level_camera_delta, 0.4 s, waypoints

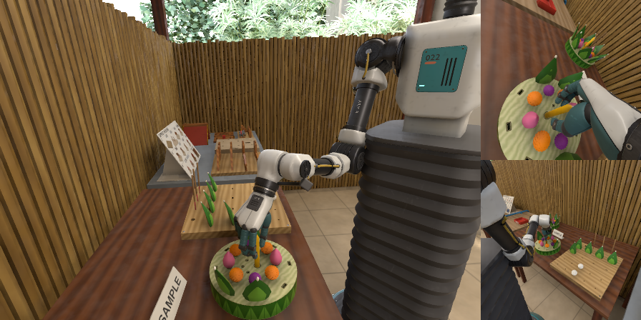R 25 415 496, -1 100 1, -62 0 -79, 29, tips 15 25 124, 24 69 125, 7 68 125, -10 39 65, -22 40 58. Base. Camera 493, -1 33 94, 100 4 0

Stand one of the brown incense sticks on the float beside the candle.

R495441506500501500500t500499500i500500500m500500500r500501501l500499501 B500500500
